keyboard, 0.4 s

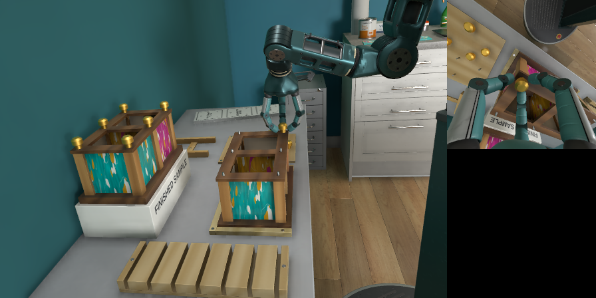R 124 369 956, 0 100 0, -14 0 -99, 30, tips 0 -24 152, 20 11 152, -20 12 152. Base. Camera 525, -4 40 91, 99 11 0

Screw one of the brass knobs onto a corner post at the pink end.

> f1 s1 q6 z2 thumb 0 -1 0
